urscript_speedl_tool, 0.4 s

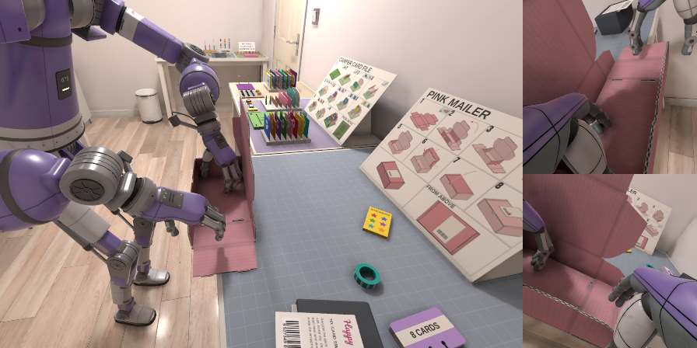R -128 390 360, 8 98 19, 99 -10 10, 78, tips 15 0 124, 21 93 125, 4 93 126, -13 94 121. L -120 410 562, -19 98 1, -80 -16 58, 75, tips 15 0 124, 21 -92 125, 3 -89 123, -13 -92 121. Base. Camera 1214, 2 56 83, 100 -3 0

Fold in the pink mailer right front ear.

speedl(in_tool([-0.004, 0.037, 0.017, 0.00, -0.05, 0.08]), a=5) # right
rq_move(49) # right
set_thumb([0.000, 0.000, 0.000]) # right
set_index([0.000, 0.000, 0.000]) # right
set_middle([0.000, 0.000, 0.000]) # right
set_ring([0.000, 0.000, 0.000]) # right
speedl(in_tool([-0.002, -0.002, 0.008, 0.01, 0.00, 0.00]), a=5) # left
rq_move(45) # left
set_thumb([0.000, 0.000, 0.000]) # left
set_index([0.000, -0.001, 0.002]) # left
set_middle([0.004, -0.002, 0.002]) # left
set_ring([0.000, 0.000, 0.000]) # left
set_base([0.000, 0.000, 0.000])
